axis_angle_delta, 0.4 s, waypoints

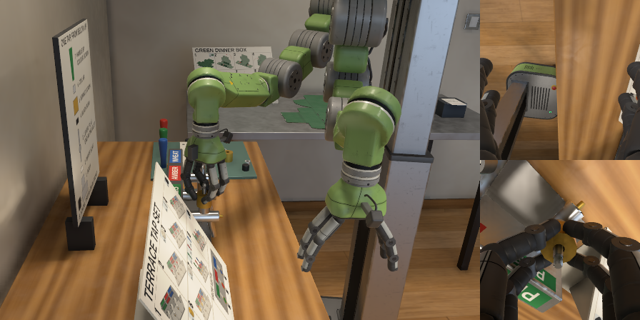R 397 304 140, -1 0 -100, -84 54 1, 1, tips 21 -6 143, 18 11 145, -18 13 146, -18 -16 146. L 115 596 188, 0 0 -100, 99 13 0, 126, tips 18 74 147, 18 -74 147, -18 -74 147, -18 74 147. Base. Camera 278 1280 648, 4 -92 -39, -100 -6 4

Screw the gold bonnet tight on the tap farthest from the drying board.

right position: 0.2 0.1 0.2; rotation: -0.05 -0.05 -1.00 7.1; gripper: 0.0; thumb: -0.3 1.9 -1.2; index: 0.0 -3.7 -2.5; middle: 0.0 -3.9 -2.6; ring: 0.0 3.8 -2.4
left position: 0.0 0.0 0.0
base: 0.0 0.0 0.0
